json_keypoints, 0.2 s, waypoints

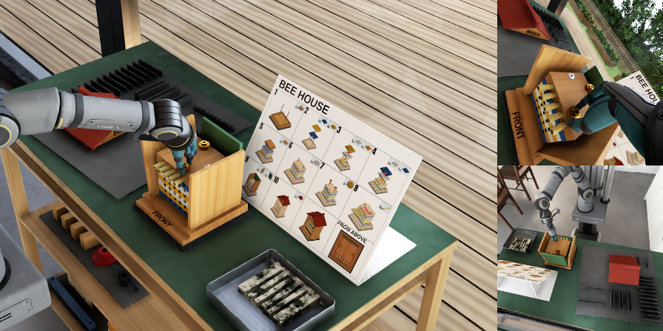R 520 -103 168, 0 0 -100, 86 52 0, 12, tips 13 23 105, 12 57 105, 5 38 53. Base. Camera -181 -1167 1131, 51 61 -60, 78 -63 1
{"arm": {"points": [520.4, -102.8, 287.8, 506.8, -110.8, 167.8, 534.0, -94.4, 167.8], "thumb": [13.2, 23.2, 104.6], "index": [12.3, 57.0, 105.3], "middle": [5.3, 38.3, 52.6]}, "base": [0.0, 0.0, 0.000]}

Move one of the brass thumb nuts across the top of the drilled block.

{"arm": {"points": [520.5, -102.7, 288.0, 506.4, -111.0, 168.0, 534.5, -94.0, 168.0], "thumb": [13.2, 21.8, 104.5], "index": [13.4, 57.1, 105.1], "middle": [5.3, 37.8, 52.9]}, "base": [0.0, -0.1, 0.000]}
